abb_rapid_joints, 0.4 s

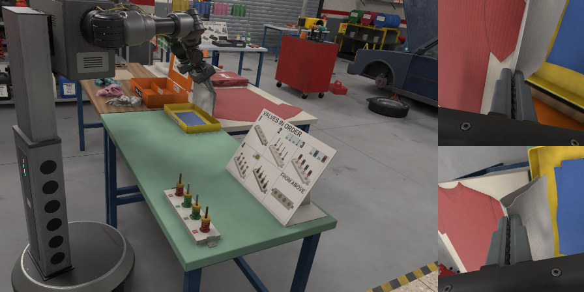R joints 96 -4 -122 60 -59 -11 -98, 721 -76 214, 51 -13 -85, -82 21 -53, 2. L joints 92 9 -116 56 -44 -4 37, 772 118 212, 51 -13 -85, -82 21 -53, 3. Torso joints 844. Base. Camera -495 -1384 697, 65 64 -41, 73 -67 11
T_ROB_R: MoveAbsJ [95.5,-3.7,-122.3,59.8,-59.0,-10.9,-98.3], vmax, fine, tool0;
T_ROB_R: g_MoveTo 2.4;
T_ROB_L: MoveAbsJ [91.5,8.8,-115.5,55.5,-43.8,-3.7,37.2], vmax, fine, tool0;
T_ROB_L: g_MoveTo 2.6;
Set_torso [844.2];
Set_base [0.0,0.0,0.0];

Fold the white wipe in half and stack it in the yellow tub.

T_ROB_R: MoveAbsJ [92.9,-4.7,-123.7,56.0,-56.8,-10.8,-100.1], vmax, fine, tool0;
T_ROB_R: g_MoveTo 0.0;
T_ROB_L: MoveAbsJ [89.1,7.1,-116.1,51.1,-42.0,-2.8,35.5], vmax, fine, tool0;
T_ROB_L: g_MoveTo 4.0;
